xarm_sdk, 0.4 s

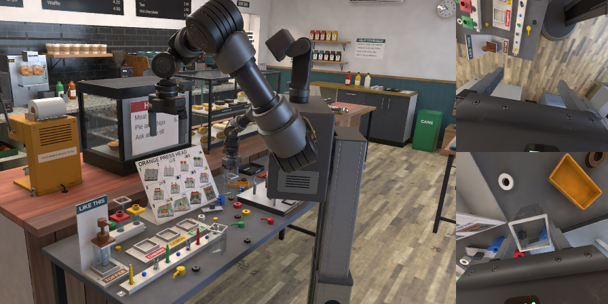R 329 -737 103, 0 0 -100, -65 -76 0, 61. L 441 159 564, 0 0 -100, -87 50 0, 110. Base. Camera 140 1241 856, 10 -95 -29, -99 -12 3
right.set_servo_cartesian([329.1, -737.3, 102.9, -180.0, -0.1, -40.2])
right.set_gripper_position(470)
left.set_servo_cartesian([441.2, 158.6, 564.1, -179.9, 0.1, -119.8])
left.set_gripper_position(850)
base.move(0.0, 0.0, 0.0)

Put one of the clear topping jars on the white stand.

right.set_servo_cartesian([329.3, -737.7, 123.9, -180.0, -0.1, -40.2])
right.set_gripper_position(440)
left.set_servo_cartesian([441.3, 158.5, 564.3, -179.9, 0.1, -119.8])
